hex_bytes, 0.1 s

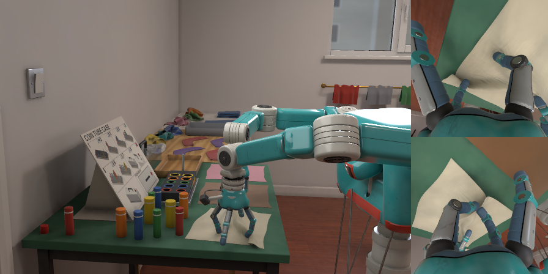R 101 431 1207, 1 100 0, 94 -1 -34, 0, tips 0 -10 120, 75 0 122, 0 1 118, -75 0 122. L 82 459 1023, 1 100 1, -94 1 33, 65, tips 0 39 123, 96 0 108, 0 -39 123, -96 0 108. Base. Camera 481, 0 19 98, 100 -1 0

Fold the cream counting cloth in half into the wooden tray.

800800800800800800FFF8008008008008008008008008008008008007FA80181C8008008007CB800800800800800800800800800800800800800800800
